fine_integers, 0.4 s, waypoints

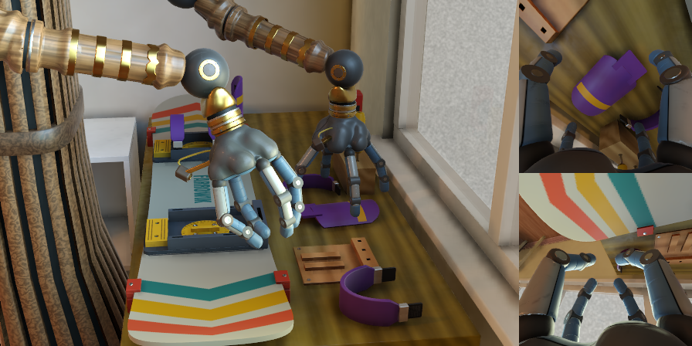R 363 -458 188, 37 -29 -88, 85 49 20, 56, tips 0 -38 179, 38 0 179, 0 38 179, -38 0 179. L 563 -48 69, 0 0 -100, -99 -12 0, 195, tips 0 109 179, 109 0 179, 0 -109 179, -109 0 178. Base. Camera 233 -1559 743, 9 92 -38, 99 -10 -1
36291,-45833,18756,13735,22721,-746,5593,0,-3792,17894,3833,2,17852,-20,3761,17891,-3772,10,17879,56291,-4787,6950,23463,-20855,-52,19540,0,10867,17894,10872,-18,17865,32,-10883,17865,-10888,-11,17839,0,0,0

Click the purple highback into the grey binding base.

36300,-45833,18746,13733,22721,-746,5621,0,-3819,17897,3840,2,17852,-20,3735,17897,-3758,9,17883,56260,-4745,6683,23456,-20870,-14,19540,0,10787,17902,10807,-18,17910,32,-10872,17916,-10819,-11,17893,-3,17,1
